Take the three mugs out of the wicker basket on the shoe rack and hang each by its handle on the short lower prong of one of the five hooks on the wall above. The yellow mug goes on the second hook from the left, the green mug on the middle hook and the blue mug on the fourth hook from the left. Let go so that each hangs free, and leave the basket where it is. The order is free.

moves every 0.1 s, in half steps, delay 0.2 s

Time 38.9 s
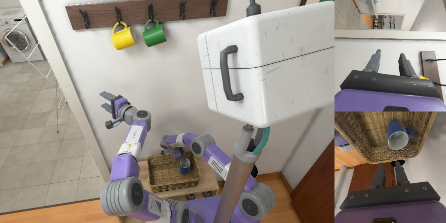C543 R520802455549587507485500599030e537708410 L425646429421500562510401513050e465644318

R500540500e500542500 L500540500e500542500
R500534500e500536500 L500534500e500542500
R500524500e502526499 L500524500e500538500
R500512500 L500510500
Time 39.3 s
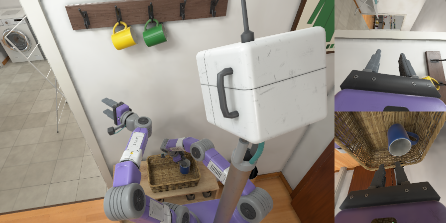C543 R520811455549587507485500599030e537717410 L425655429421500562510401513050e465653318

R500502500
hold
hold
hold
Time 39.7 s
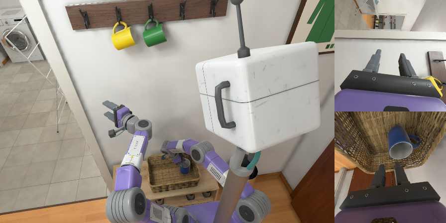C543 R520814455549587507485500599030e537721410 L425658429421500562510401513050e465658318

R504512500 L500502500
R512524502499500498500
R517544504
R519558503500502500500
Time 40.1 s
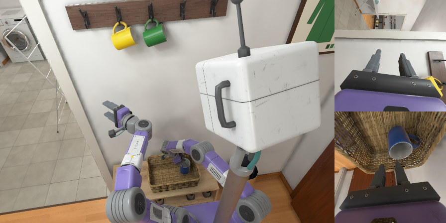C543 R520816455549587507485500599030e537722410 L425658429421500562510401513050e465658318

R516560502
R512554502
R508552503
R505550502
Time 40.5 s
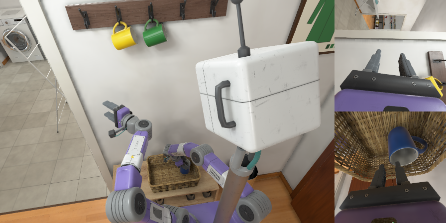C543 R524826456550587506486501599030e537729411 L425658429421500562510401513050e465658318

R503540501
R502528499
R502516499
hold
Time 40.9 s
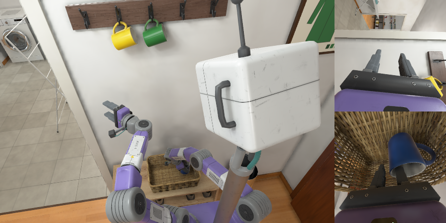C543 R525836456550587506486501599030e537739410 L425658429421500562510401513050e465658318

hold
R500500500500500500471
hold
hold
hold
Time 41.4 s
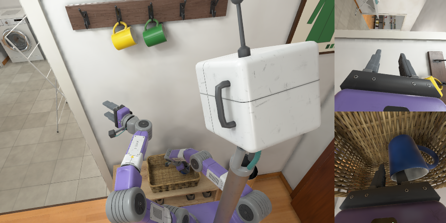C543 R525838456550587507486500599030e537741410 L425658429421500562510401513050e465658318

hold
hold
hold
hold
